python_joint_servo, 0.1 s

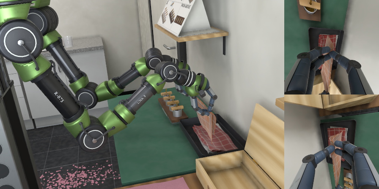R joints -13 17 106 -15 -61 -166, 679 -121 199, 41 -1 -91, -91 2 -41, 0, tips 0 -1 142, 12 15 145, -12 14 145. L joints -17 18 104 -17 -60 -163, 678 83 197, 40 -1 -92, 92 0 40, 0, tips 0 3 144, 12 -12 144, -12 -7 147. Torso joints 627. Base. Camera 281 -1095 695, 14 92 -37, 98 -19 -10
right.servo_j([-0.230, 0.294, 1.853, -0.260, -1.056, -2.902])
right.gripper.move(0.000)
right.move_thumb(0.000, -0.001, 0.142)
right.move_index(0.012, 0.015, 0.145)
right.move_middle(-0.012, 0.014, 0.145)
left.servo_j([-0.297, 0.312, 1.821, -0.298, -1.054, -2.851])
left.gripper.move(0.000)
left.move_thumb(0.000, 0.003, 0.144)
left.move_index(0.012, -0.012, 0.144)
left.move_middle(-0.012, -0.007, 0.147)
torso.move(0.627)
base.move(0.000, 0.000, 0.000)

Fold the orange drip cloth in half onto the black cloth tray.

right.servo_j([-0.209, 0.350, 1.731, -0.260, -0.945, -2.893])
right.move_thumb(0.000, 0.006, 0.138)
right.move_index(0.012, 0.009, 0.143)
right.move_middle(-0.012, 0.006, 0.142)
left.servo_j([-0.281, 0.370, 1.692, -0.309, -0.935, -2.831])
left.move_thumb(0.000, -0.007, 0.138)
left.move_index(0.012, -0.011, 0.144)
left.move_middle(-0.012, 0.007, 0.141)
